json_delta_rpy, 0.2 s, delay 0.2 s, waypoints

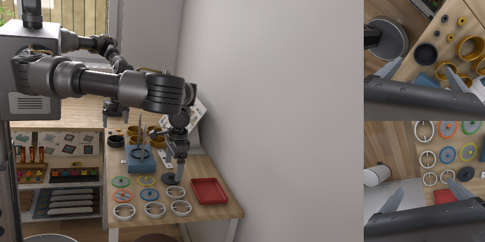R 507 -292 970, 0 0 -100, 0 100 0, 110. L 384 288 887, 0 0 -100, 94 35 0, 110. Base. Camera 162 -1164 1556, 35 85 -39, 94 -32 13

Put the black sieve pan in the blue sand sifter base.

{"right": {"position": {"x": 0.2, "y": 0.3, "z": -39.0}}, "left": {"position": {"x": 0.3, "y": -0.2, "z": -38.3}}, "base": {"forward": -0.1, "left": 0.0, "turn_left": 0.0}}
